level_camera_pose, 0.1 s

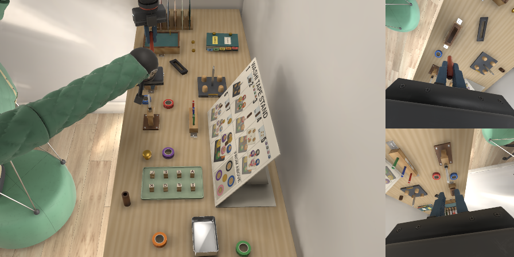R -139 774 908, -5 85 53, -100 0 -9, 24. L -140 731 1121, 0 100 0, 95 0 31, 13. Camera 973, 1 73 68, 100 -2 0
R465694477495585553400500491024 L465683530500600500595500531013

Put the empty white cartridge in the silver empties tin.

R465700481490582556401500483024 L465683532500600500596500529000
